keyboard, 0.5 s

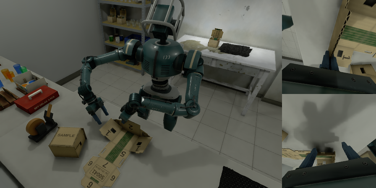R -234 730 690, 43 87 -25, 28 13 95, 81. L -98 706 643, -33 92 19, -50 -1 -86, 2. Base. Camera 782, 0 62 79, 100 0 0

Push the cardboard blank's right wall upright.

R> d31 r13 s23 L> x2
